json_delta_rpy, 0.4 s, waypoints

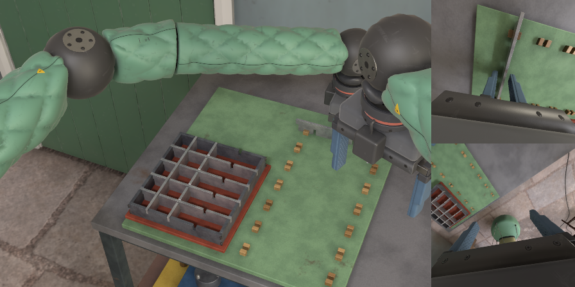R 730 -124 1069, 0 0 -100, 0 -100 0, 110. L 1034 129 777, 0 0 -100, -94 -35 0, 25. Camera 212 -398 1708, 47 53 -70, 71 -70 -5

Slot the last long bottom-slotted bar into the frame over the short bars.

{"right": {"position": {"x": 0.5, "y": 0.1, "z": -0.3}}, "left": {"position": {"x": 0.4, "y": 0.5, "z": -2.2}, "grip": 0.00}}
